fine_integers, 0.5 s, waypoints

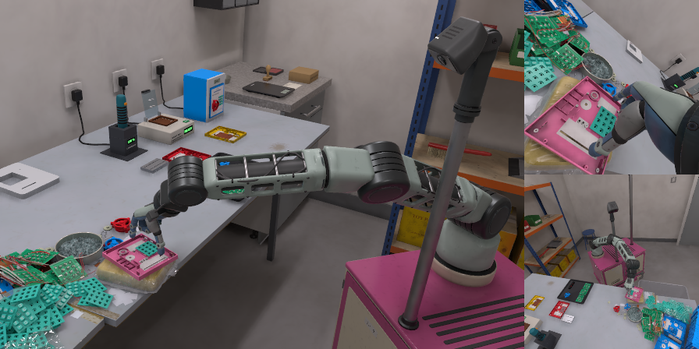R 312 837 59, -3 5 -100, 83 55 0, 57, tips 13 -8 103, 13 87 104, 5 37 60, -9 34 52, -18 34 47. Camera -606 928 688, 84 -33 -44, -33 -94 7
31208,83701,5867,-14622,-27247,-450,5731,1270,-811,10319,1282,8704,10416,509,3656,5969,-874,3442,5198,-1820,3357,4693

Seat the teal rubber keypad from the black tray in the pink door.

31146,83719,10897,-14622,-27238,-455,6030,1315,-1013,10310,1316,8938,10415,509,3665,6188,-872,3402,5492,-1844,3381,4888
